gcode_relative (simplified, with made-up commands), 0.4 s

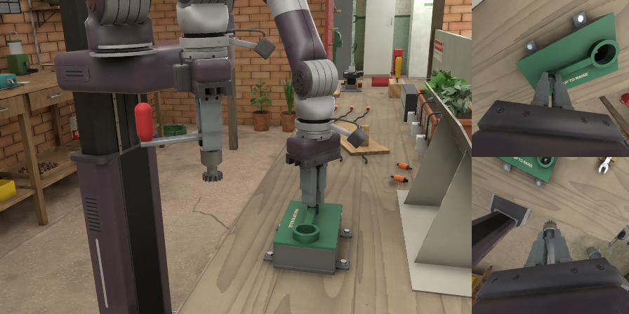R 318 -336 240, -1 1 -100, 67 -74 -1, 18. L 427 -143 84, -1 0 -100, -48 -88 0, 12. Base. Camera 628 -906 416, -41 86 -30, 91 41 -4

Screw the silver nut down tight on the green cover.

T1 G91 G1 X0.0 Y0.0 Z0.0 A0.0 B0.0 C0.0 S0.5
T2 G91 G1 X-0.1 Y0.0 Z0.0 A-0.2 B-0.4 C4.4 S22.8
